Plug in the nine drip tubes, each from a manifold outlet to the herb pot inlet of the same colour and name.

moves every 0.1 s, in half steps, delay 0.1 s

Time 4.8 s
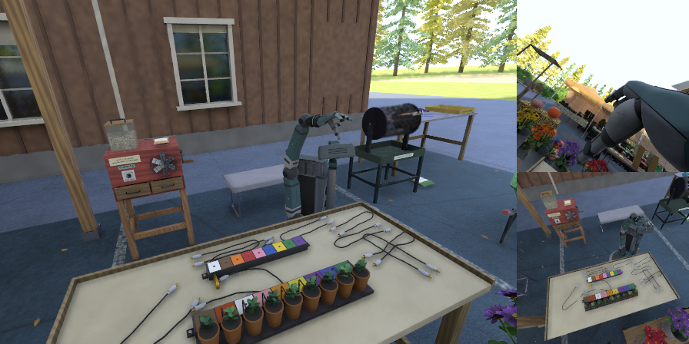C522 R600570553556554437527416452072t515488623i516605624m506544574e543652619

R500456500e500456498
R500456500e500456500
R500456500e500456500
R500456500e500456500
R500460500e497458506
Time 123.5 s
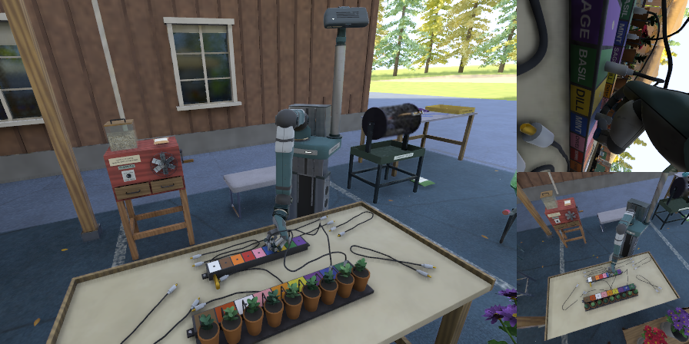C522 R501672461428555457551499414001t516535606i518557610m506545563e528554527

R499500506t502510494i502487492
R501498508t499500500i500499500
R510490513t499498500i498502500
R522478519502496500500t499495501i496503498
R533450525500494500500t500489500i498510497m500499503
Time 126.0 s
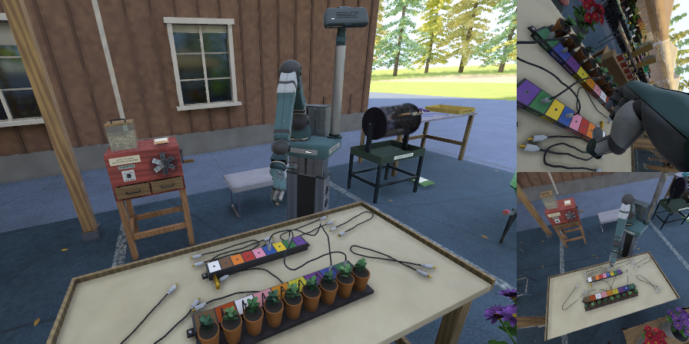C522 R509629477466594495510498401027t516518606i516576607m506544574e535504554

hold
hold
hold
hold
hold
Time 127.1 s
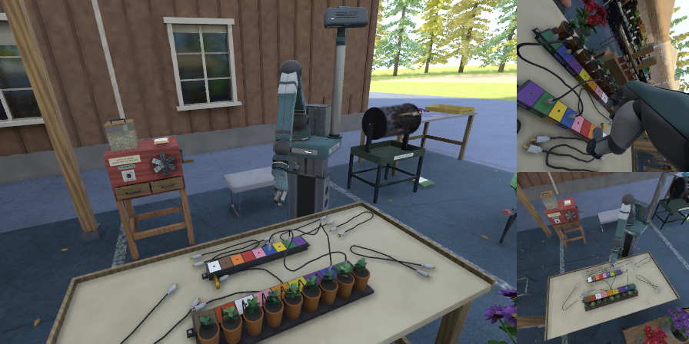C522 R512630478466594494513498401027t516518606i516576607m506544574e536505553

R600534538499472508500
R610534539499468508500
R614532535499466508500
R613532531499464508500
R613532529499464508500
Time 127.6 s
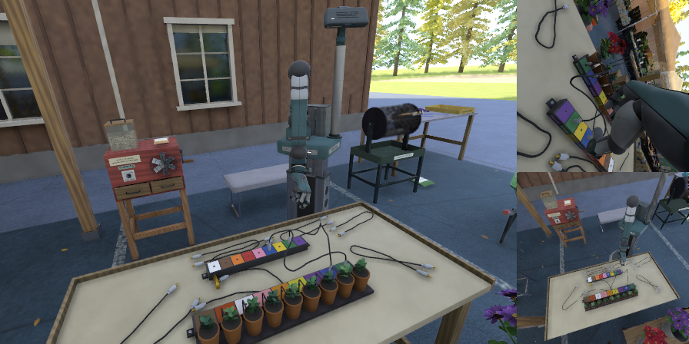C522 R536638487462591483538499407027t516518606i516576607m506544574e546506550

R615532530499464508500
R614534537497462508500
R611538547497464508500
R595554547497468506500
R577572543497474504500
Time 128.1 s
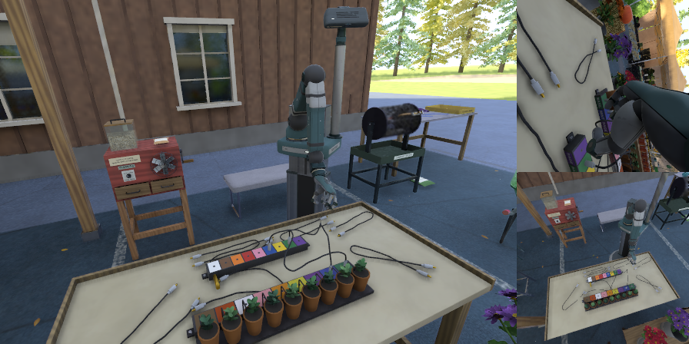C522 R564647495462587469566501425027t516518606i516576607m506544574e561511544

R556588532498480502500
R541594524498486502500
R526578518498492500500
R517552512500494500500
R507526507
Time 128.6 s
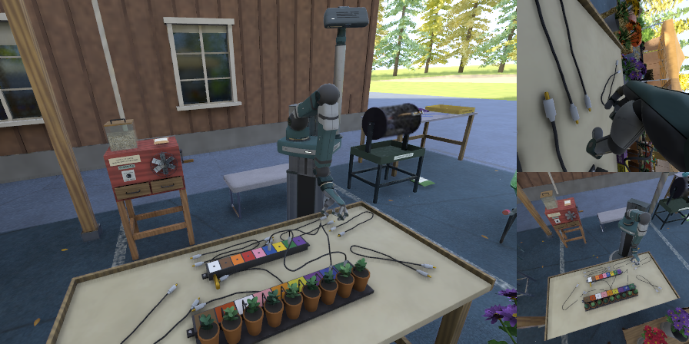C522 R578668503466586461577502436027t516518606i516576607m506544574e573532533

hold
hold
hold
R502514500496500499500t501511500i501489500
R504528501494500497500
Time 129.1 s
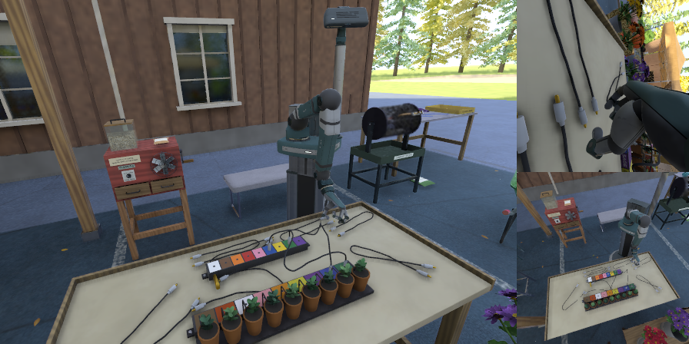C522 R579671503466586461578502437027t516518606i516576607m506544574e574535532

R504536501t501510500i501488500
R502538500496500499500t501505500i501489500
R500534502i501495500
R500528502t500504500i500495500
R500518500500500500500t500505500i500500501
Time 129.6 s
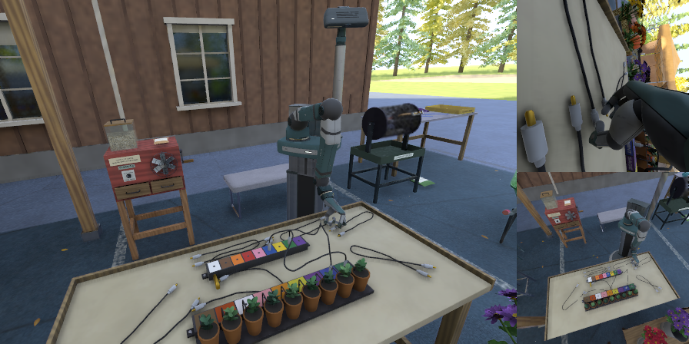C522 R579680503467585458578499438007t518530607i518560608m506544574e575546528

R502510500t500498499i501497499
R500506500t500499498i501494498m500500497
Rt500500498i501493497
Rt500503499m500500497
Rt501504499i501495499m500500497
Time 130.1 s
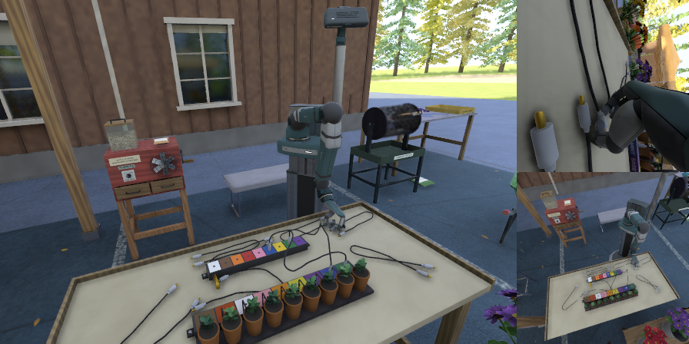C522 R579682503467585458578499438005t517531606i519556607m506544572e576549527

R500502500t501504498m500500497
Ri501494498m500500497
Rm500500497
Rt500501498m500500497
Rt500504497i502492495m500500497
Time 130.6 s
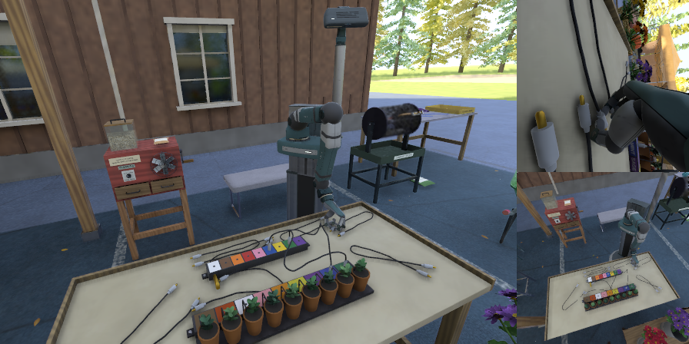C522 R579682503467585458578499438003t518533606i519557608m507544567e576549527

Rt501511493i503486491m500501498
Rt501519489i504480486
Rt502519488i504479485m500501499
R500498500i505479486m500500499
R500490500t501514493i504483490m500501498
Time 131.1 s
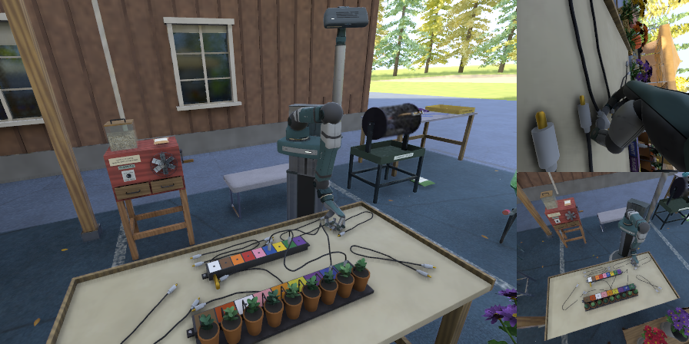C522 R579683503467585458578499438002t518534606i519556608m507545564e576549527

R500482500t500510495i503486492m500501497
R504466499498496502500t500508496i503488493m500501498
R510452497494492503500
R519434496487486508500m500499501
R527420494480478511500
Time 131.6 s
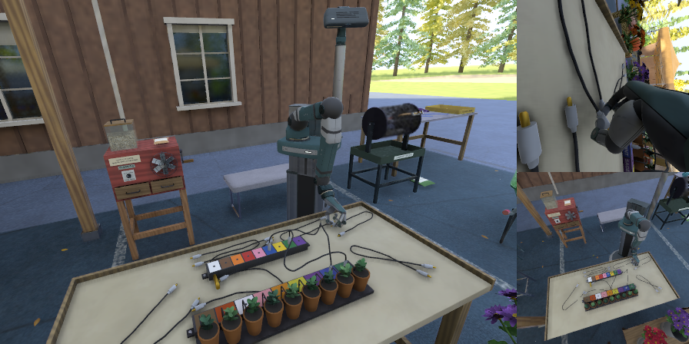C522 R580676503468583455580499440003t518534606i518556609m507546561e576543529

R540412489474472515500
R550408485467466518500t500510494i503485491
R559406480461464523500t500513492i503484489
R566406475456462524500t501515491i504482487
R566406477454466524500t501517490i504480486
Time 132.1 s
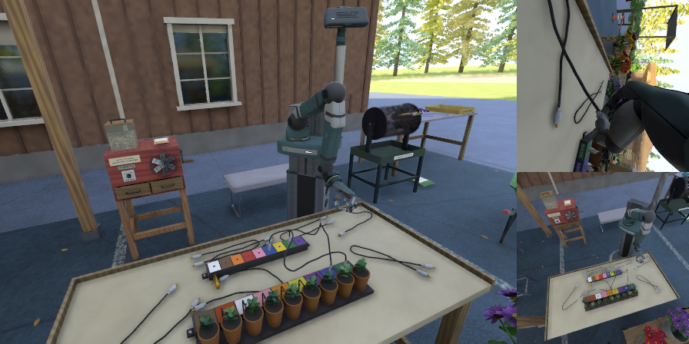C522 R592652499472564428593499463002t518534606i519556609m507545562e581528538

R565406482453468522500t502519489i504478484
R559404494453472522500t502520488i505478483
R554402501455476520500
R544396504461480517500
R538388505470486514500
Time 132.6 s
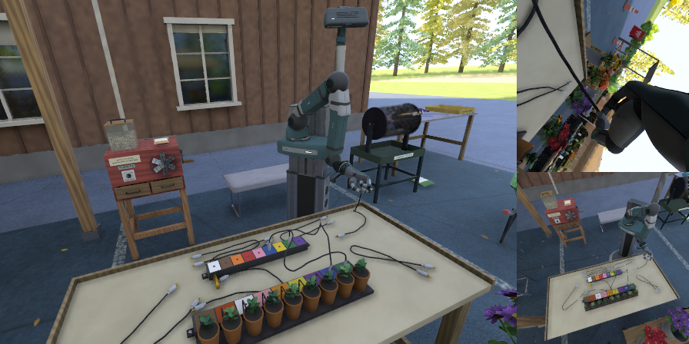C522 R608626494486524404599510488002t518534606i518556609m507545562e586518548

R530376504479490509500
R524368503485492506500
R518360502
R514356502498496500500
R507354509t501518489i505479484
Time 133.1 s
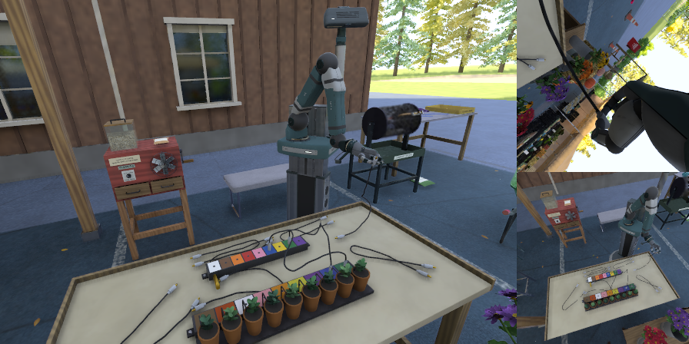C522 R616593495494506400599517495002t518534606i518556609m507545562e577496570

R502360516498498500500
R497370522498498500500t501520488i505478483
R497380520500498500500
R498394512i505478482
R501404504t502517490i505479484
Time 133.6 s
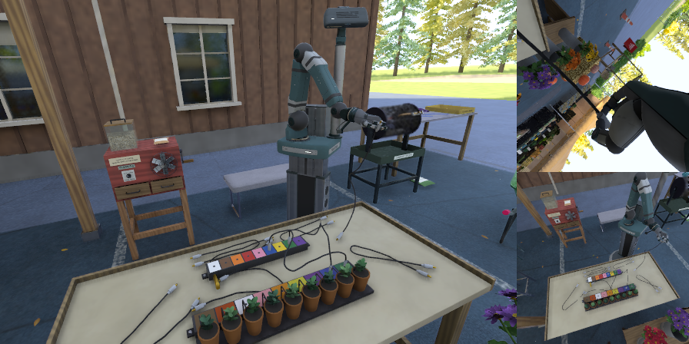C522 R616557499496505400599516497002t517534606i519556609m507545562e555484603

R503414496t503519488i505478482
R503420494
R503424494t503517490i505479484
R503428494t502515492i504481486
R503440496t502513493i504483488
